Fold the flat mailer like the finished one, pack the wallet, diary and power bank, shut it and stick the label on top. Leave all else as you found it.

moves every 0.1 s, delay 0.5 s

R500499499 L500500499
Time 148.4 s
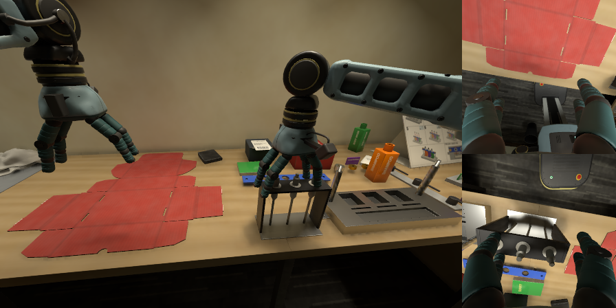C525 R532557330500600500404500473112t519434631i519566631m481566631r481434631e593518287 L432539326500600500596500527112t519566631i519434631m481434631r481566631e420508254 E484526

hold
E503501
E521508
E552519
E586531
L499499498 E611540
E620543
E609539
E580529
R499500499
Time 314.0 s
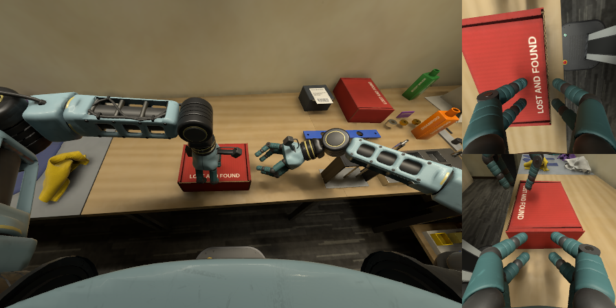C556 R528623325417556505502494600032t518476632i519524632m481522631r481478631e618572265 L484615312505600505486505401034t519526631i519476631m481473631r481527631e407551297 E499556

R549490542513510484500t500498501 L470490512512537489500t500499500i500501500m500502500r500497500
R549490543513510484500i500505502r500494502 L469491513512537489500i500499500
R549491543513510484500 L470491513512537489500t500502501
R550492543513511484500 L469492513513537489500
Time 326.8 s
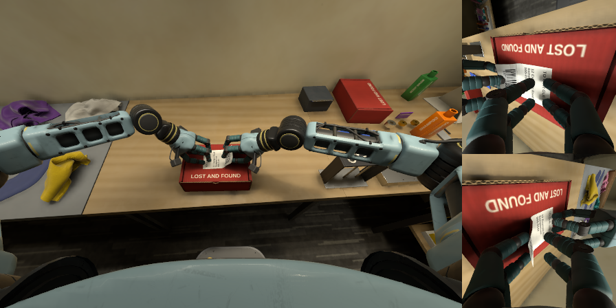C556 R498618330428567518432427501021t519478631i519515630m481516631r481480631e605569287 L477622330557582503418557497012t518514631i519486631m481486631r481513631e388560281 E499556

Rt500491499i500510500m500509500r500490499
Rt500494499i500505500r500493500
Lr500516503
Rt500503500i500493499m500493499r500506500
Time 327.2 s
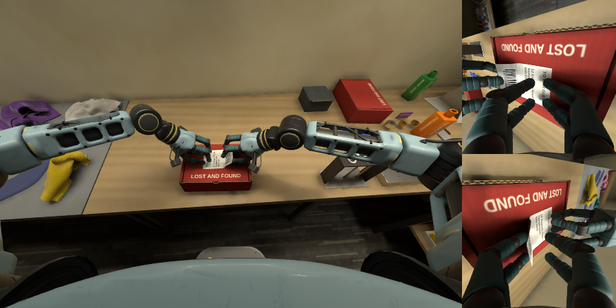C556 R498618330428567518432427501026t519475631i519517630m481518631r481477631e605568287 L477622330557582503418557497012t519514631i519486631m481486631r481513631e388560281 E499556

R510498499t500503500i500494499m500494499r500506500
R526495499t500501500i500500499m500499500r500503500 Lr500516504
R539490498499499498500t500498500i500509500m500509500r500496500 Lr500516504
R544483496498497497500t500497501i500512501m500512501r500494501 Lt500509501
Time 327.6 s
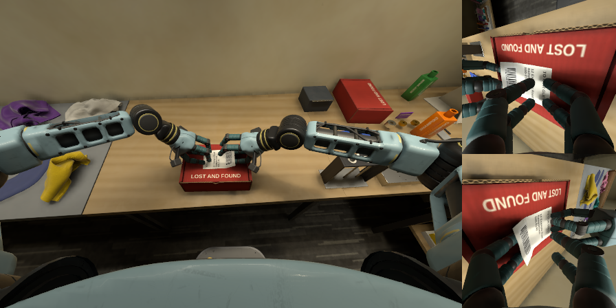C556 R498617330428567518432426501049t519465631i519529631m481529631r481466631e605568287 L477622329557582503418557497012t519514631i519486631m481486631r481513631e388560281 E499556

R544478494497496495500r500495500 L505505499
R543475493496495494500 L516505500r500516504
R543474493496495494500 L527506500t500504501i500501500m500501500r500508503
R544474493496495494500 L536507500t500493498i500509496m500510496r500492497
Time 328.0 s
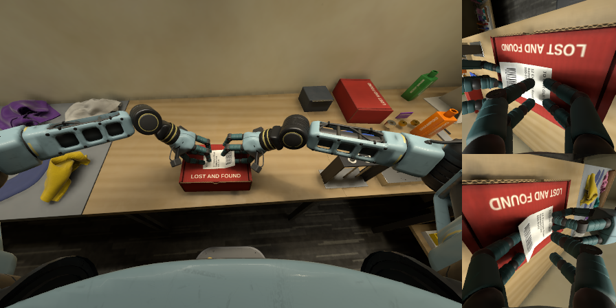C556 R501617330428567518432427501043t519466631i519525630m481525630r481469631e607568285 L477622329557582503418557497012t519514631i519486631m481486631r481513631e388560281 E499556

R537478494497496496500 L539507500t500485494i500520490m500521490r500478490
R523486495498497497500 L539505500t500480491i500529483m500529483r500470483
L537501500t500487494i500520489m500520488r500479488e524500520
L534499500t500506504i500489505m500491504r500508504
